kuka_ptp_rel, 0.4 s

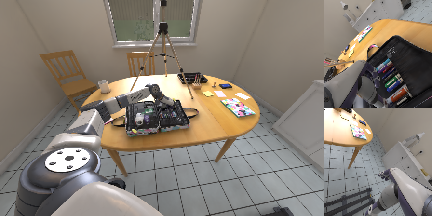R joints 25 89 -13 120 76 -69 32, 477 -408 946, 0 0 -100, 100 0 0, 96, tips 15 -12 123, 21 106 124, 4 106 125, -13 107 122, -28 104 102. L joints 55 57 -55 78 89 -58 -38, 626 360 779, 5 5 -100, -69 72 0, 37, tips 14 15 122, 19 -31 96, 6 -43 74, -10 -39 67, -21 -39 59. Torso joints 579. Base. Head 36 39. Camera 119 50 1301, 63 45 -63, 58 -81 0

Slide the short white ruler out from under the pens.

R: PTP_REL {A1 0.04, A2 -0.08, A3 0.02, A4 0.01, A5 -0.04, A6 -0.10, A7 0.00}
L: PTP_REL {A1 1.20, A2 -2.63, A3 -0.48, A4 -1.87, A5 -1.44, A6 -0.28, A7 0.78}
L: GRIP(34.7)
